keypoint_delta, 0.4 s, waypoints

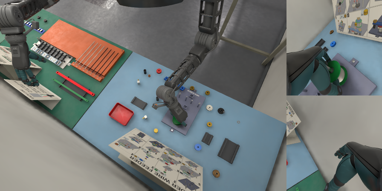R -507 563 379, 0 100 0, -6 0 -100, 96, tips 15 -12 123, 21 106 124, 4 106 125, -13 107 122. L 109 939 254, 7 100 3, -67 3 74, 24, tips 17 -20 107, 17 -73 108, 6 -45 62, -10 -43 56. Base. Camera 974, -9 91 40, 100 10 0

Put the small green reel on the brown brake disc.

R500500500 L499499499486501516515500484t498515512i499486514m500501509r500503507 B500500500
